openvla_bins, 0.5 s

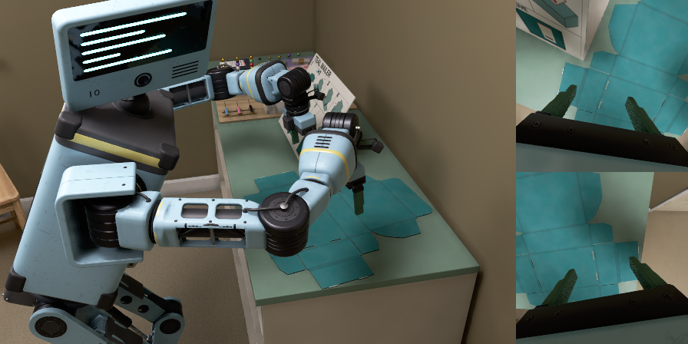R 224 67 1303, 17 81 57, 40 47 -79, 95. L 134 -75 1537, 17 80 57, 41 47 -78, 89. Base. Camera 918, -5 -85 -53

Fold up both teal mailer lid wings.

158 165 183 125 75 96 117 169 184 152 125 74 94 116 128 128 128
